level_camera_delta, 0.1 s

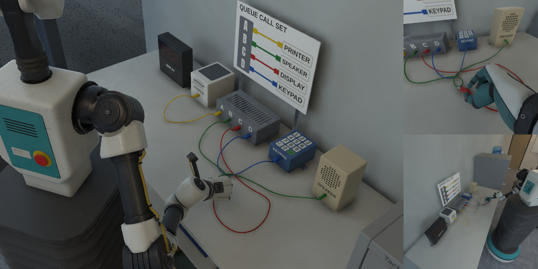R 50 1070 980, -12 77 62, 98 -1 19, 6, tips 16 31 123, 16 59 124, 6 44 73, -10 40 65, -21 39 59. Base. Camera 1119, 0 65 76, 100 0 0

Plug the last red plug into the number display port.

R509512518500501500506t499497502i499508502m500500501r500500501l500500501 B500500500
